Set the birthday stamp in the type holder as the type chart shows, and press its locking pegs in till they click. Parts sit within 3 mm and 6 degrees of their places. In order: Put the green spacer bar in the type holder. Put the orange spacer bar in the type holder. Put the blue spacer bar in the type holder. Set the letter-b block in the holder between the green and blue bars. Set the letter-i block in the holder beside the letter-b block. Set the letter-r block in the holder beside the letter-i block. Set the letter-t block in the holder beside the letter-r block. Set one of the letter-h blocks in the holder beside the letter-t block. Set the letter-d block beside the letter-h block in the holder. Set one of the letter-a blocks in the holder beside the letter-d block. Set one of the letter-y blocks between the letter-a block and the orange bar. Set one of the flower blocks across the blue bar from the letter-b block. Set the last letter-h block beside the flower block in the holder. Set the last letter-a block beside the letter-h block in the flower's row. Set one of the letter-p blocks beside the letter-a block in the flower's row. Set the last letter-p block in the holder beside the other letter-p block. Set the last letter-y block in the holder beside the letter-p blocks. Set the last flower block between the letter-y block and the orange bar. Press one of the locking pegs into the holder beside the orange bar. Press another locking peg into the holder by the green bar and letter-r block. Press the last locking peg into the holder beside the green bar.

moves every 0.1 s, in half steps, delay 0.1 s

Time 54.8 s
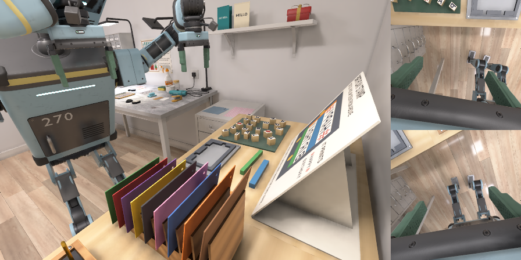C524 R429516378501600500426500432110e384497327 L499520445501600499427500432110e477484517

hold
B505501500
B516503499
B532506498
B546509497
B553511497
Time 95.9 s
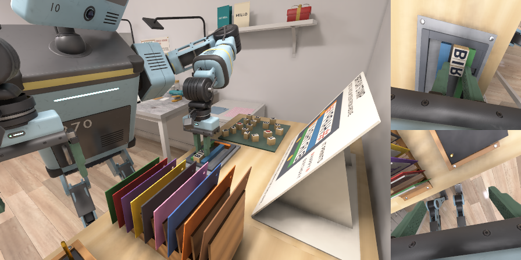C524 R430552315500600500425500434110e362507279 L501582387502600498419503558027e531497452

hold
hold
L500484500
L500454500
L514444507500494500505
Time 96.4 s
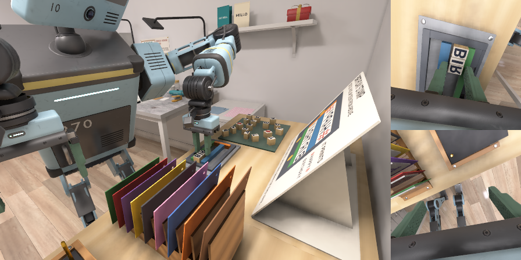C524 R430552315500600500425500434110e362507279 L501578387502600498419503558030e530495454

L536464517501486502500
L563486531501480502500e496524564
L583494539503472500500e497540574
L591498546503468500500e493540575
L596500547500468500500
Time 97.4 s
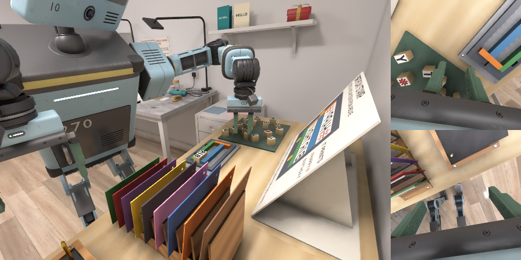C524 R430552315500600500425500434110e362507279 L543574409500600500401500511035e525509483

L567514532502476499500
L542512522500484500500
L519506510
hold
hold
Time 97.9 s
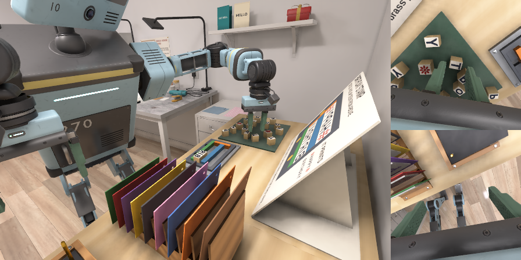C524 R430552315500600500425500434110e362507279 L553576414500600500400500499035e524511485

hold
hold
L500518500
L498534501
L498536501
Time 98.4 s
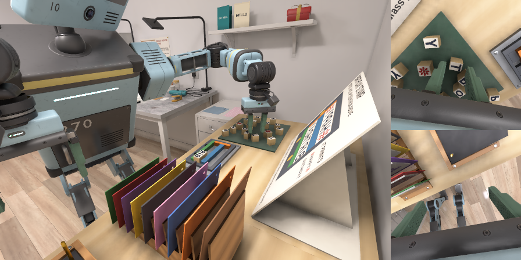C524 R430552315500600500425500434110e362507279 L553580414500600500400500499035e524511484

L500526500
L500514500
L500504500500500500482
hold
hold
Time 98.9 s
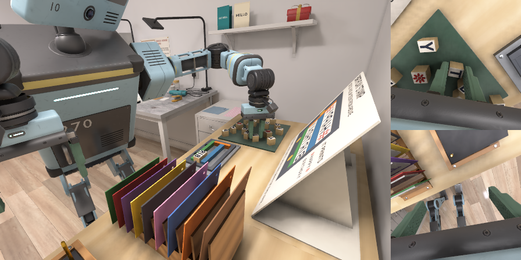C524 R430552315500600500425500434110e362507279 L553583414500600500400500499024e525512484

hold
L500496500
L500468500500500500493
L497442497500496500504e495498510
L481450490500472500500e497496505
L462472483502444499500e500492497
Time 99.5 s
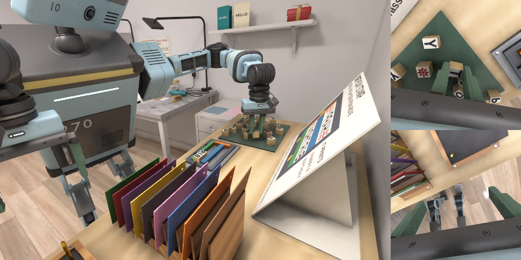C524 R430553315500600500425500434110e362507279 L552575414500600500400500495023e524511485

L448488476502424499500e502488493
L441494474501414502500e504488489
L438494471501408502500e505486488
L438496471500408500500
L438498471500408500500
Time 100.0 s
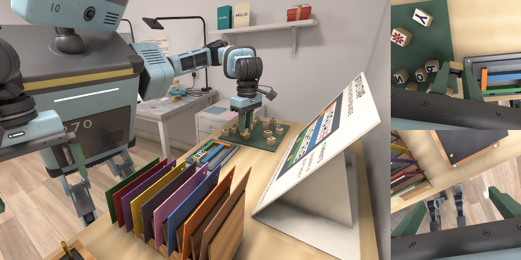C524 R430552315500600500425500434110e363507279 L538572407501600500429501429023e525507481

L438498474500408500500
L438498474500408500500
L438500474500406500500
L440500472500408500500e507474465
L440502472500408500500e507476459
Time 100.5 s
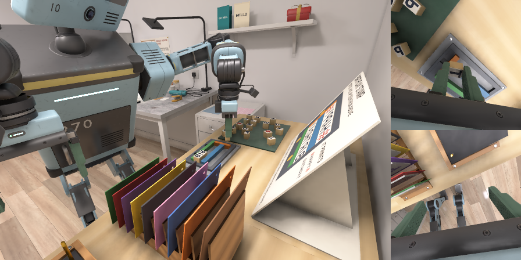C524 R430552315500600500425500434110e363507279 L521572399501600500507500400023e527500473

L440504472500408500500
L440504472500410500500e501458449
L448508476500420500500e497454450
L459510483500436500500e496464459
L477508491498464501500
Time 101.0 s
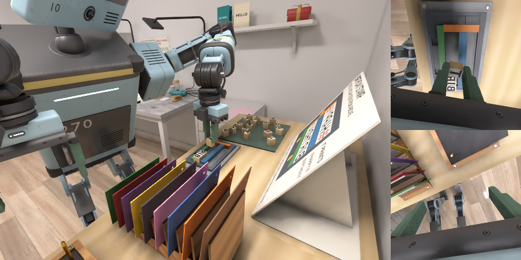C524 R430553315500600500425500434110e363507279 L506574392501600501575500434023e527490459

L492502497498488501500
hold
hold
L500512500499500496500
L498526501498500494500
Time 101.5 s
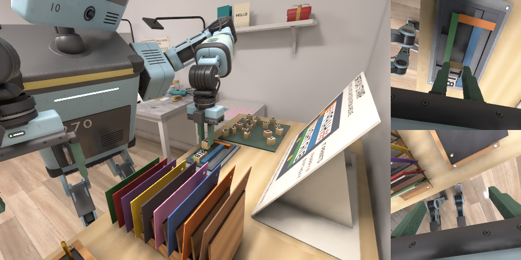C524 R430552315500600500425500434110e362507279 L504574391500600500582499442023e527490458

L493530498e489464465
L496526498e468422444
L499520498e459416440
L500516500e464440449
L501510502499498498500e477466470
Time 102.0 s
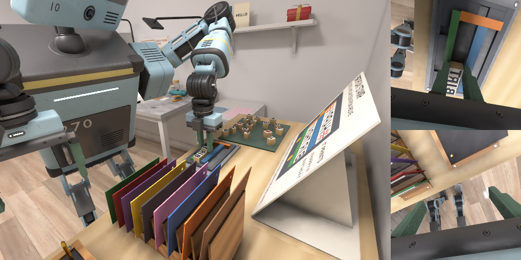C524 R430553315500600500425500434110e362507279 L504581391503600499581497442023e521475445

Le492488491
L500500503500500500500
hold
L500500500
L500500500500500500510
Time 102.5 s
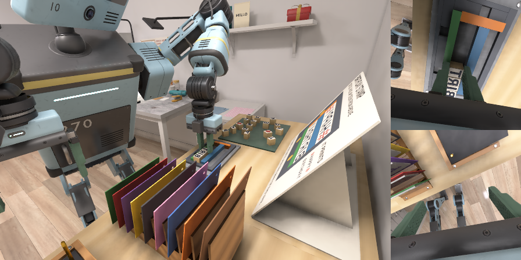C524 R430552315500600500425500434110e362507279 L504582391503600498582496442023e520474444

L500500500500500500507
hold
hold
L500494500
L499470498e503504531
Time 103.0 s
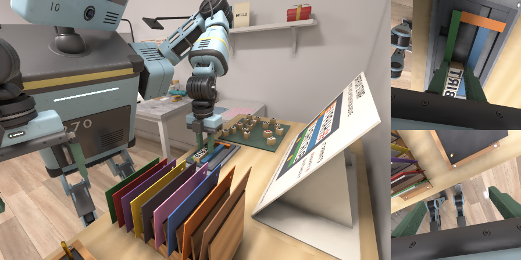C524 R430552315500600500425500434110e362507279 L504582391503600499582497442030e520474445

L503446503e501506557
L522452526500508500503
L543474553500516500500
L561490577501522502500
L569496591501524502500
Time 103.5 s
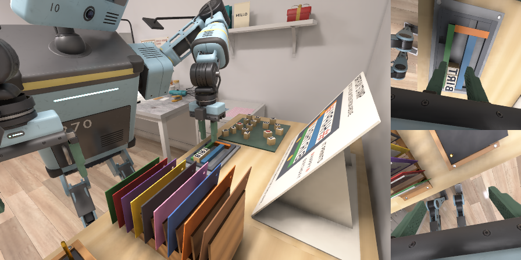C524 R430552315500600500425500434110e362507279 L510573399503600498577497436033e519480468

L567498588501524502500
L559500578501522502500e474554599
L556502575503522500500e462510569
L560502580502522499500e453484553
L567502588502522499500e451476544
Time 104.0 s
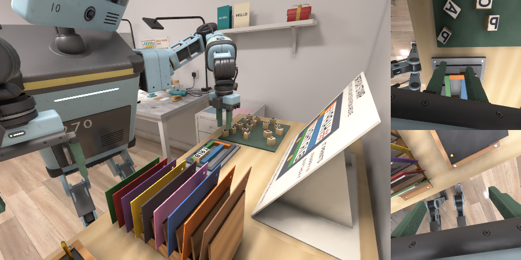C524 R430552315500600500425500434110e362507279 L526573421501600498562498421033e511489494

L573504595503524500500
L577504600503526500500
L578506601502528499500
L577508600502528499500
L567510585503524500500
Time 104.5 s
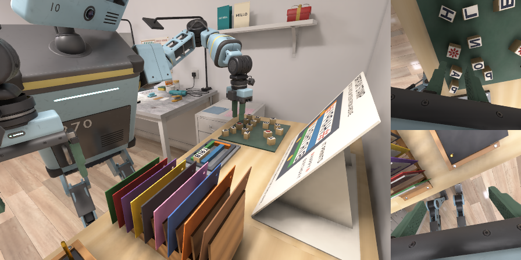C524 R430552315500600500425500434110e362507279 L545574447500600499542499409033e501486502

L549512563503518500500
L527510535
hold
hold
hold
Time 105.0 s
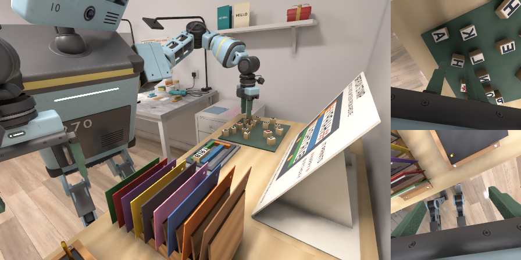C524 R430552315500600500425500434110e362507279 L554576458500600500532500405033e501488503

L500518497
L500536497500502500500
L500538497
L500528500
L500514500
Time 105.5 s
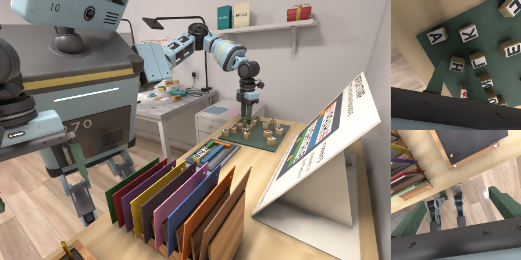C524 R430552315500600500425500434110e362507279 L554582458500600500531500405033e504491502

L500504500499500498484
hold
L500500500500500500500
L500500500
L500494500
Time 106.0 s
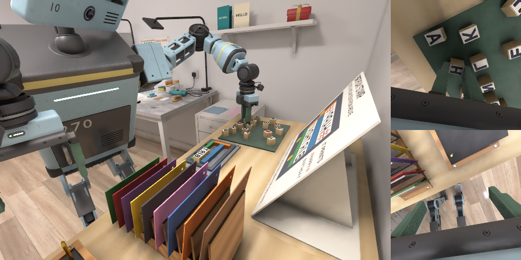C524 R430552315500600500425500434110e362507279 L554583458500600500531500405023e504491502

L500466500500500500493
L498440494500504500504
L481440474500528500500
L463458450500558500500
L445478426500584500500
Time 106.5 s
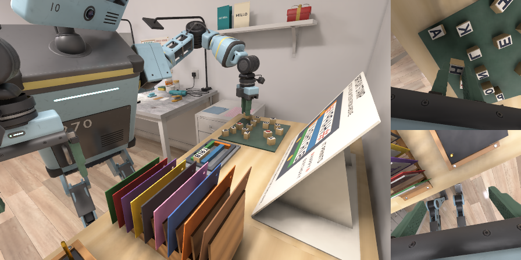C524 R430552315500600500425500434110e362507279 L551573454500600500517500402023e500487503

L433492412498600501500
L428498409500606503500
L429500408500608503500
L438502418498594501500
L447502432498580501500
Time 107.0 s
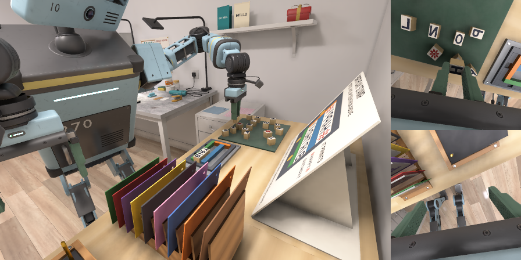C524 R430552315500600500425500434110e363507279 L534571431500600500431500427023e510498500

L452502438498572501500
L462504449500558500500
L470504462500544500500e534670466
L476504468500538500500e522626455
L476502465500538500500e520586446
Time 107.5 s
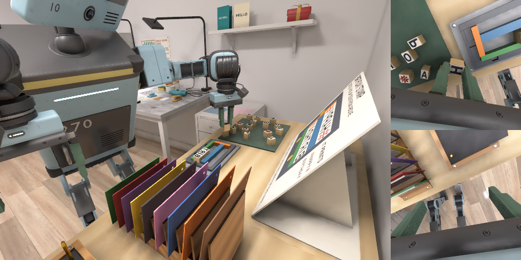C524 R430552315500600500425500434110e363507279 L524571417500600500403500474023e520533491

L473504465500538500500e516572445
L465506453500552500500e518570429
L447508432500580500500e525566403
L441508422500592500500e528538394
L449510431498578501500e524502417
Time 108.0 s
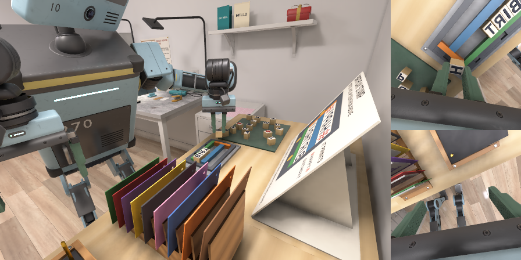C524 R430552315500600500425500434110e363507279 L513573403500600500404500529023e526550469

L464510455498552501500e517486452
L483506480498524501500e507490481
Le502498499
L500500500
L500500500500500500500
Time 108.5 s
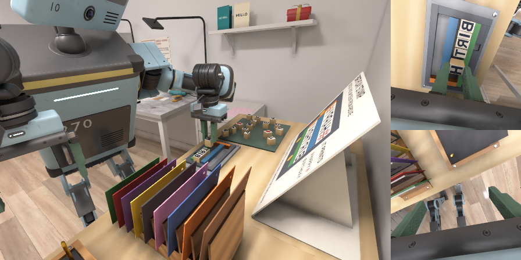C524 R430552315500600500425500434110e363507279 L507574395500600500419500558023e529548463

L498506501e501496507
L498520504499500498500e500486516
L497528503497500497500e500484518
L496528498e500490513
L495524497e500496506
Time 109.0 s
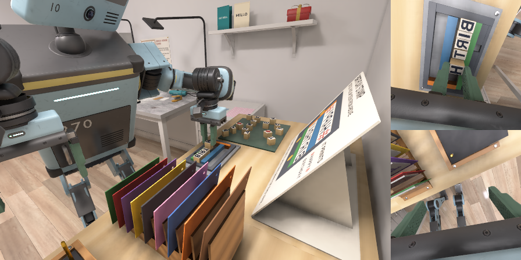C524 R430552315500600500425500434110e362507279 L507578395501600499419502558023e529546466

L497522500e500496506
L498516501e500496506
Le500496503
hold
hold
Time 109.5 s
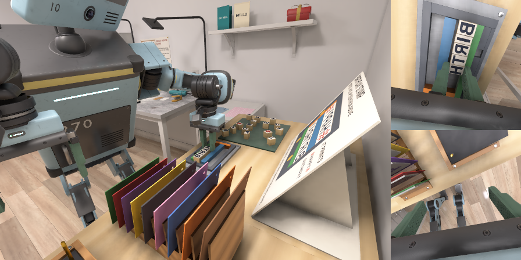C524 R430552315500600500425500434110e362507279 L506582395502600499419502558023e529545467

hold
L500500500500500500510
L500500500500500500507
hold
hold
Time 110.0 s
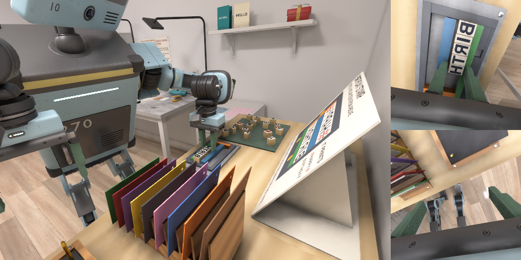C524 R430552315500600500425500434110e362507279 L506582395502600499419502558030e529545467

L500486500
L500458500e509476492
L511446507500504500503e510460502
L535462520500512500500e500460531
L564482535500522500500e489462562
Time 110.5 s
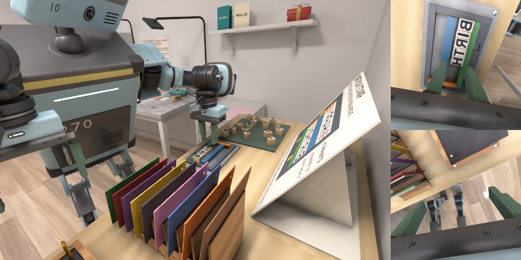C524 R430552315500600500425500434110e362507279 L509574396502600499421502562033e530539469

L586494545501530502500
L597496552501532502500
L601498553500534500500
L601498553499536498500
L599502555500536500500
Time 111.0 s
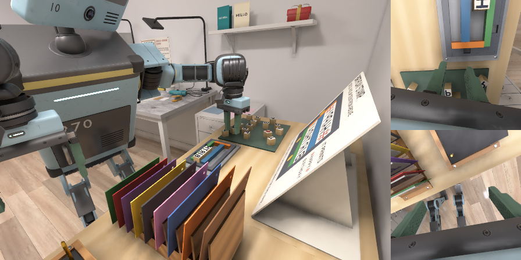C524 R430552315500600500425500434110e362507279 L534573410501600499443501582033e524529486

L602502555500536500500
L601502553500536500500
L601502553502536499500
L601506553500536497500
L601508553500536497500
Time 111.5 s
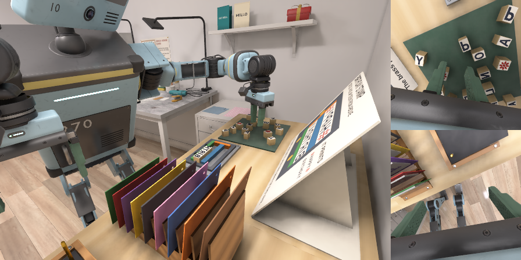C524 R430552315500600500425500434110e362507279 L561573425500600499472500596033e521525491

L601508553502536499500
L590510547500532500500
L574512537500526500500
L549512524502518499500
L522508510
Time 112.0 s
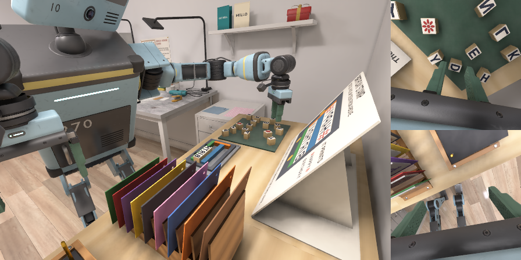C524 R430552315500600500425500434110e362507279 L582576437499600500498500600033e523529487

L506502500
hold
hold
hold
L500508497500506500500
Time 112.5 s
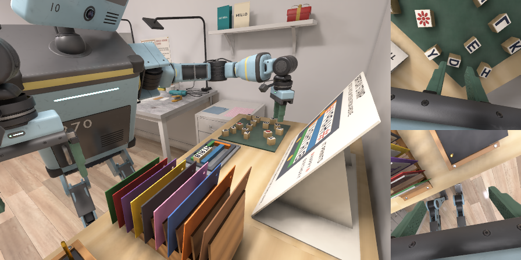C524 R430552315500600500425500434110e362507279 L583576437500600500499500600033e524529486

L502514493500510500500
L500522494500508500500
L500526497e498498501
L500526500
L501520502
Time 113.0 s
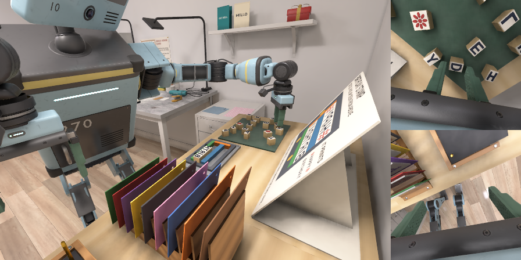C524 R430552315500600500425500434110e362507280 L583581436500600500504500600033e524530486

L498514501
L500506500500500500484
L500500500
hold
hold
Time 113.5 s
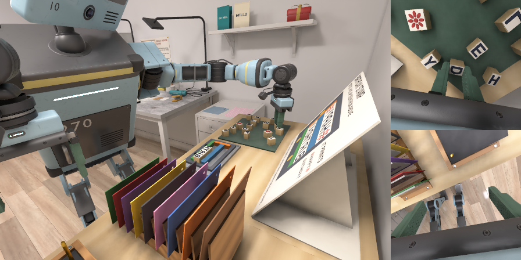C524 R430552315500600500425500434110e362507279 L583583437500600500504500600023e524530486

L500494500
L500468500500500500493
L496442498500498500504
L474440488500490500500
L448454473500480500500
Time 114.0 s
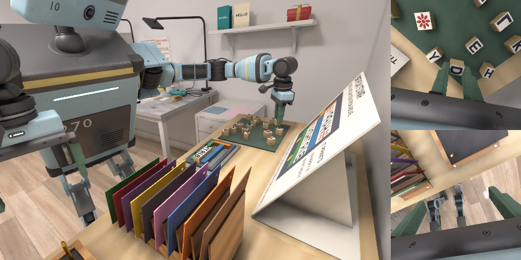C524 R430552315500600500425500434110e362507279 L581574435500600500501500600023e524528487

L418476457500468500500
L398492448501460502500
L387500444500458503500
L383502442500456503500
L384502444498456501500
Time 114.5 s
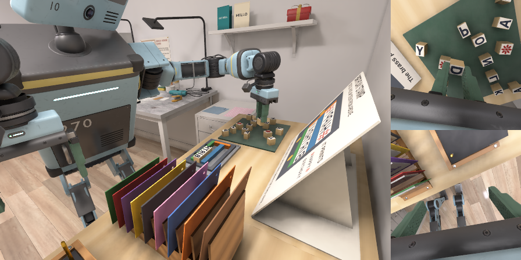C524 R430552315500600500425500434110e362507279 L555571422501600500466500594023e521525491

L384504441498456501500
L384506441500456503500e517520470
L384508441501456502500e523526456
L388508443501456502500e526534444
L391510443500458503500
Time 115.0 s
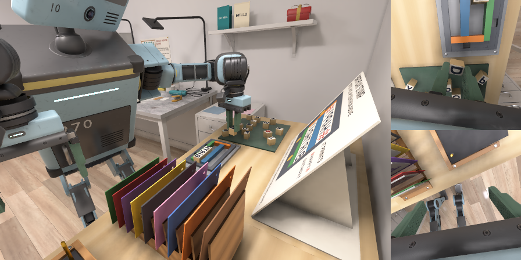C524 R430552315500600500425500434110e363507279 L525572406501600500432500573023e526531482

L407512453498464501500
L432512466500474500500
L463506481501486502500
hold
L499500498
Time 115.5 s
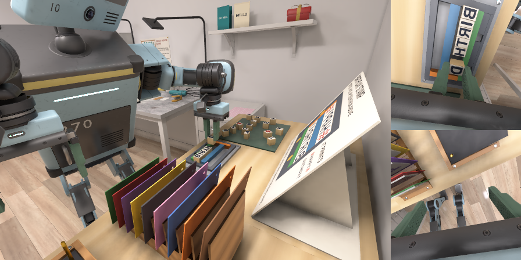C524 R430552315500600500425500434110e363507279 L510574398500600501419500558023e529538470

hold
L500502500
L500514500496500498500
L498526501
L497530500497498500500
L496526495
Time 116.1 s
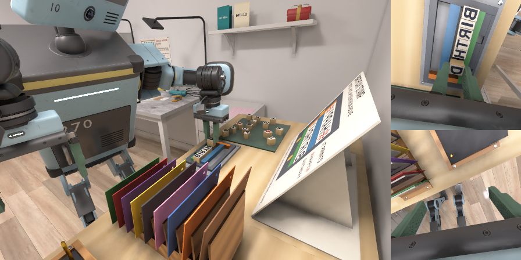C524 R430552315500600500425500434110e362507279 L509578398501600499419501558023e528539472

L496522495
L497518500
hold
L498504501
hold
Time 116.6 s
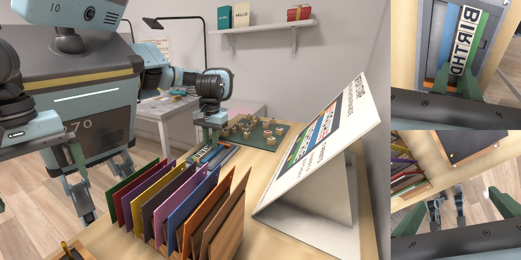C524 R430552315500600500425500434110e362507279 L509583398501600498418502557023e528540473

hold
L500500500500500500510
L500500500500500500507
hold
hold
L500494500
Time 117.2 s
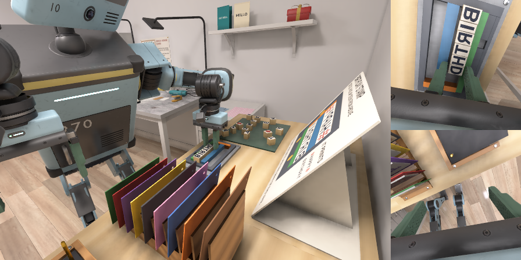C524 R430552315500600500425500434110e362507279 L509583398501600498418502557030e528540473

L500468500
L503446503500502500505
L515454521500512500500
L532474544500522500500
L549488566500530500500
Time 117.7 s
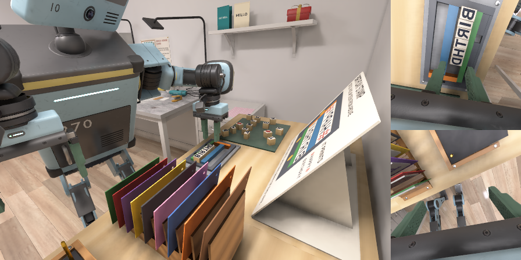C524 R430553315500600500425500434110e362507279 L511574401501600498422502562035e527535478

L559496581501536502500
L563500586503540500500
L563504586502542499500
L561506584500542500500
L560508583500540500500
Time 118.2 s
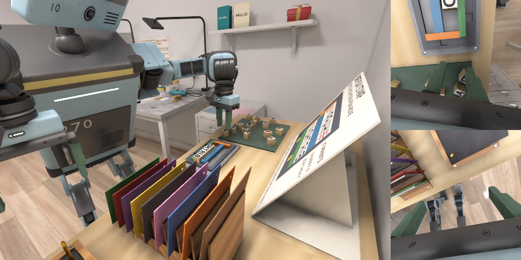C524 R430552315500600500425500434110e362507279 L526573423500600499448501585035e513515501

L551512569502532499500e457458539
L537516550502524499500e474480522
L519510526500514500500
L508504509
hold
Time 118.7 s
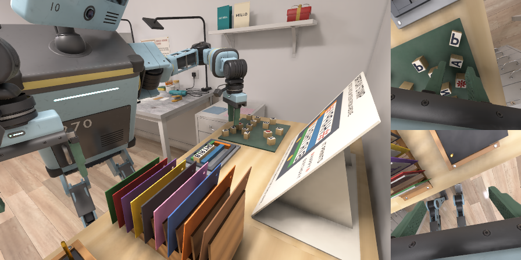C524 R430552315500600500425500434110e362507279 L536576437500600500468500595035e506509507

hold
hold
hold
L499518498
L497534497
L499536498500502500500
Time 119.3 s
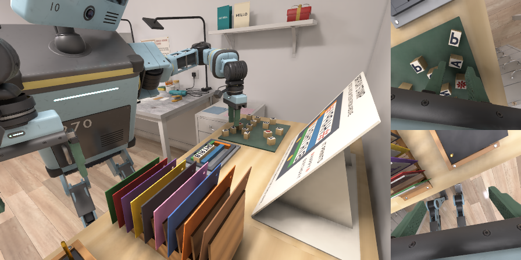C524 R430552315500600500425500434110e362507279 L536580436500600500468500595035e507509506

L500526500
L500514500
L500504500500500500482
hold
hold
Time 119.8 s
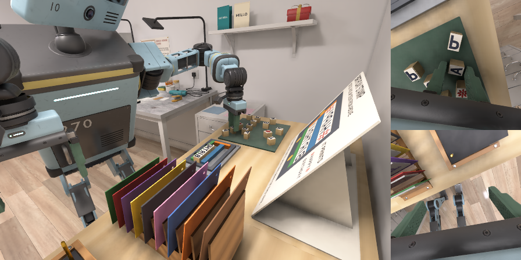C524 R430552315500600500425500434110e362507279 L536583436500600500469500595024e508510506

hold
L500498500
L502486499500500500493
L500470497500498500504
L492454488500494500500
L482448476500486500500
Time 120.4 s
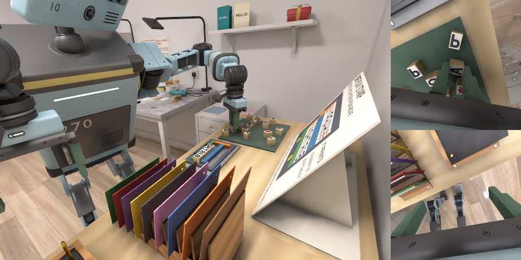C524 R430552315500600500425500434110e362507279 L536579436500600500468500595023e508510506

L465458453500474500500
L453474432501466502500
L447492422503460500500
L443504417502456499500
L439510416500454500500
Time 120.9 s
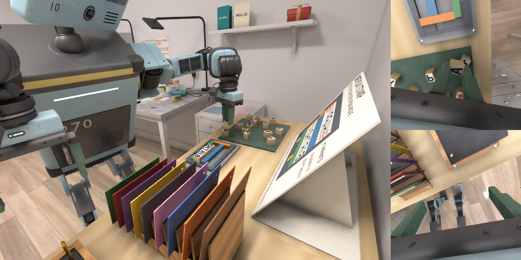C524 R430552315500600500425500434110e363507279 L525571420500600501442500582023e519523494

L441512419500456500500e550574408
L451512434500464500500
L464510449500472500500
L479506473498484501500
hold
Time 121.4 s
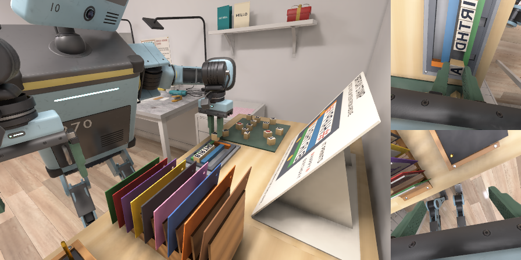C524 R430552315500600500425500434110e363507279 L512574402500600500419500558023e528536475

hold
hold
L500514500499500498500
L499528498497500497500
L496532498
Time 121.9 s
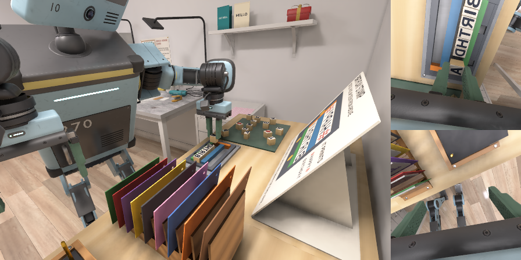C524 R430552315500600500425500434110e362507279 L512576402501600499418501558023e527537476

L496526495
L496522498
L497518500
L498510501
hold
